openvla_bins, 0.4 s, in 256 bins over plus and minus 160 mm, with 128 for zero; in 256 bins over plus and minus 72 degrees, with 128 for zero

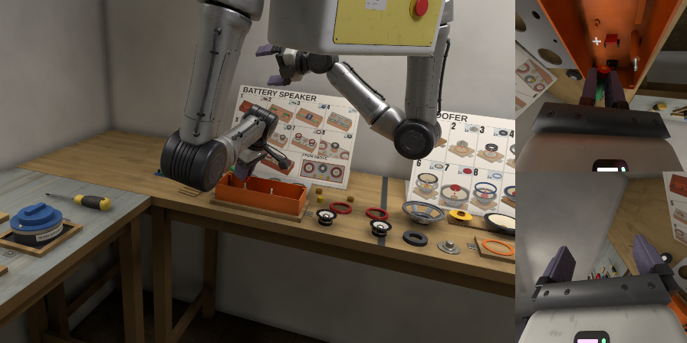R 28 -313 1209, -89 -3 46, 34 65 68, 94. L -41 3 1157, -28 76 59, -58 35 -73, 16. Base. Camera 519, 7 -93 -37

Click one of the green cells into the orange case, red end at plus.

128 128 128 128 128 128 255 125 128 123 111 113 102 24 128 128 128
